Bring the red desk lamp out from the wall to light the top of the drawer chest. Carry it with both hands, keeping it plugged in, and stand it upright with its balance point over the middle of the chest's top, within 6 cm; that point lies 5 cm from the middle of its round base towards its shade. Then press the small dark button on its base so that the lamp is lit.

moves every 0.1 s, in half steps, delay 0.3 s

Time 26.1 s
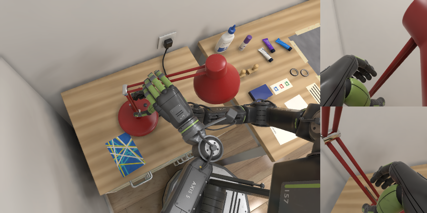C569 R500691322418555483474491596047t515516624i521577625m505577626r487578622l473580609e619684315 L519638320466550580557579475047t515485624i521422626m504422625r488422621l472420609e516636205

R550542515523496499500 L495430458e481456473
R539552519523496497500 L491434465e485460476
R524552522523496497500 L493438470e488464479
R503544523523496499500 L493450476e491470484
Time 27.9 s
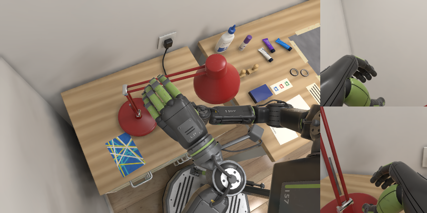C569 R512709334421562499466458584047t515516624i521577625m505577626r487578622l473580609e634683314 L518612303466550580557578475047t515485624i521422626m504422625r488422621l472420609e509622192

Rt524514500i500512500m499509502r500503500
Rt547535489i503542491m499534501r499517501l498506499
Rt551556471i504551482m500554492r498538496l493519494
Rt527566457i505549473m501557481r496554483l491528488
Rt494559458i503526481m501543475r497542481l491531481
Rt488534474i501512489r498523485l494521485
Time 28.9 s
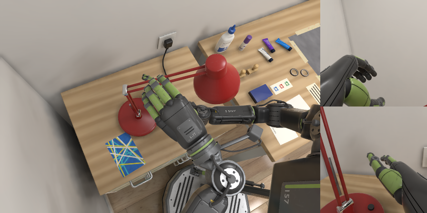C569 R512709334421562499466458584031t563600576i526640600m504650605r483637605l462616592e634683314 L518612303466550580557578475047t515485624i521422626m504422625r488422621l472420609e509622192

Rt472458504i496425511m502411464r506412469l515425485
Rt469461493i500454500m504450450r505440447l514440461
Rt478473492l511474460
Rt490487496i500496499m500499490l504496479
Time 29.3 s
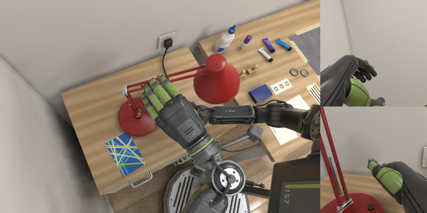C569 R512709334421562499466458584000t553585588i517598626m502593625r485600620l463598601e634683314 L518612303466550580557578475047t515485624i521422626m504422625r488422621l472420609e509622192

Rt496497498i500496499m500500497r501500495l501500494
R500498498t498498499i500496499l500500498
R500504498t497498499
R502508498t499499499l500500499
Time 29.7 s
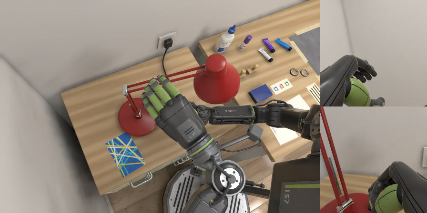C569 R512709334421562499466458584000t524546581i517552626m506544576r490540568l477539562e634683314 L518612303466550580557578475047t515485624i521422626m504422625r488422621l472420609e509622192

R502508498t499500500i500499500
R503508497
R503508497
R502508498
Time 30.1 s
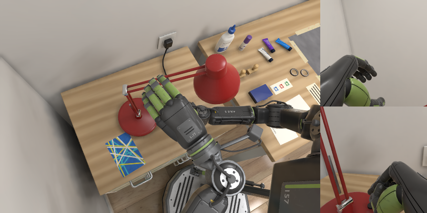C569 R512710334421562499466458584000t521544581i517548625m506544574r490540566l477539560e634683313 L518612303466550580557578475047t515485624i521422626m504422625r488422621l472420609e509622192

R500508500
R500508498
R500508498
R502510498
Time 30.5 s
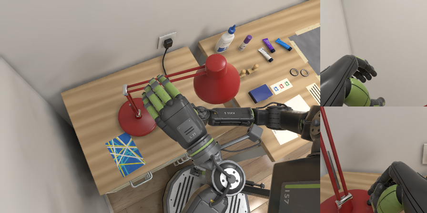C569 R512713334421562499466458584000t521544581i517547624m506544574r490540566l478539560e634684312 L518612303466550580557578475047t515485624i521422626m504422625r488422621l472420609e509622192

R502508498
R500508498
R500508498
R500508498e496502499
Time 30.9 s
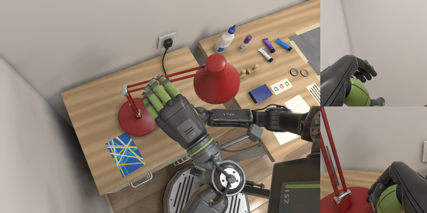C569 R512715334421562499466458584000t521544581i517547624m506544574r490540566l478539560e634685310 L518612303466550580557578475047t515485624i521422626m504422625r488422621l472420609e509622192

R500508498e496502499
R500510498e497502495
R500512498
R500498498
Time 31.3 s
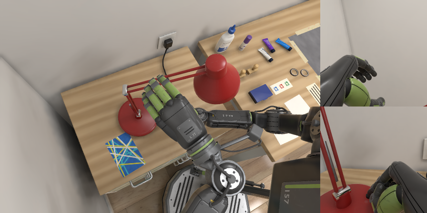C569 R512718334421562499466458584000t521544581i517547624m506544574r490540566l478539560e633685309 L518613303466550580557578475047t515485624i521422626m504422625r488422621l472420609e509622192

hold
Ri500501500
hold
hold
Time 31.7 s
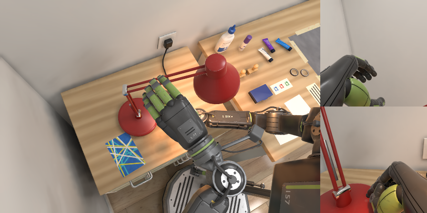C569 R512718334421561499466458584000t521544581i517548624m506544574r490540566l478539560e633685308 L519612303466550580557578475047t515485624i521422626m504422625r488422621l472420609e509622192

Ri499503501
R502494498
R505478497i499503501
R511460496
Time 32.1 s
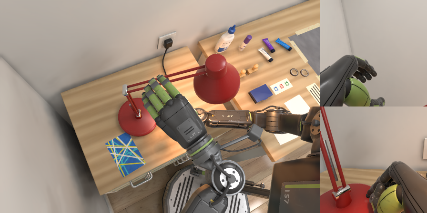C569 R512718334421562499466458584000t521544581i518547624m506544574r490540566l478539560e633685309 L518612303466550580557578475047t515485624i521422626m504422625r488422621l472420609e509622192

R525446489i500499500
R541442481
R560446469e560476514
R574452461e571474504
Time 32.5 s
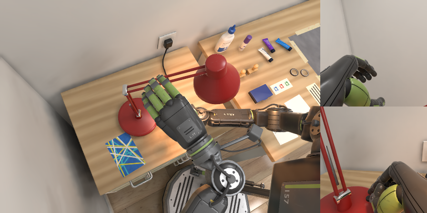C569 R513714334421562499466458584000t521545581i517550625m506544574r490540566l478539560e635684311 L518613303466550580557578475047t515485624i521422626m504422625r488422621l472420609e509622192

R577458460e571474494
R568464464e564474488
R558468468e556474486
R551472473e548476486
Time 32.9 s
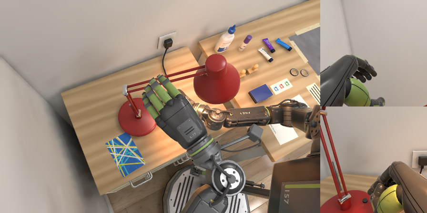C569 R526702328421562499466458584000t521545581i517548625m506544574r490540566l478539560e648679314 L518612303466550580557578475047t515485624i521422626m504422625r488422621l472420609e509622192

R542478477e540480487
R533482483e531484489
R519488490e516490493
R505496495e504498499
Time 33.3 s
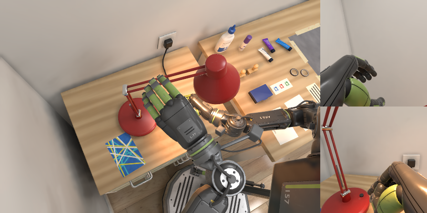C569 R539696321421562499466458584000t521545581i517548625m506544574r490540566l478539560e661673311 L518612303466550580557578475047t515485624i521422626m504422625r488422621l472420609e509622192

Re498500500
hold
hold
hold
